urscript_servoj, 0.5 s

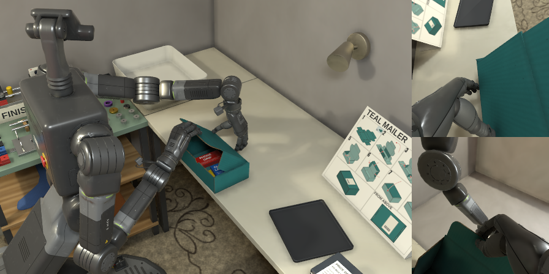R joints -14 4 -29 122 20 5 -30, 401 4 952, 89 35 -28, 22 19 96, 0, tips 16 47 122, 21 61 125, 5 57 125, -12 54 120, -28 58 110. L joints 69 -2 -56 49 51 -92 -19, 548 16 849, -27 45 -85, -44 73 52, 94, tips 15 7 124, 20 -101 125, 4 -101 125, -12 -102 122, -28 -101 104. Torso joints 286. Base. Camera -191 -1135 1894, 39 69 -60, 86 -51 -2
servoj([-0.2397, 0.0734, -0.5014, 2.1322, 0.3424, 0.0914, -0.5319]) # right
rq_move(255) # right
set_thumb([0.016, 0.047, 0.122]) # right
set_index([0.021, 0.061, 0.125]) # right
set_middle([0.005, 0.057, 0.125]) # right
set_ring([-0.012, 0.054, 0.120]) # right
set_little([-0.028, 0.058, 0.110]) # right
servoj([1.2055, -0.0308, -0.9807, 0.8484, 0.8946, -1.6045, -0.3240]) # left
rq_move(6) # left
set_thumb([0.015, 0.007, 0.124]) # left
set_index([0.020, -0.101, 0.125]) # left
set_middle([0.004, -0.101, 0.125]) # left
set_ring([-0.012, -0.102, 0.122]) # left
set_little([-0.028, -0.101, 0.104]) # left
set_torso([0.286])
set_base([0.000, 0.000, 0.0000])

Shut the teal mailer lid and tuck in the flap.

servoj([-0.0604, 0.2331, -0.6472, 1.8423, 0.3139, 0.6509, -0.5240]) # right
set_thumb([0.015, 0.069, 0.110]) # right
set_index([0.020, 0.042, 0.116]) # right
set_middle([0.005, 0.044, 0.118]) # right
set_ring([-0.012, 0.053, 0.120]) # right
servoj([1.2510, -0.0471, -1.0688, 0.7905, 0.9703, -1.5957, -0.3100]) # left
rq_move(7) # left
set_index([0.022, -0.101, 0.125]) # left
set_ring([-0.012, -0.101, 0.122]) # left
set_little([-0.028, -0.101, 0.105]) # left
set_base([0.000, 0.000, 0.0001])
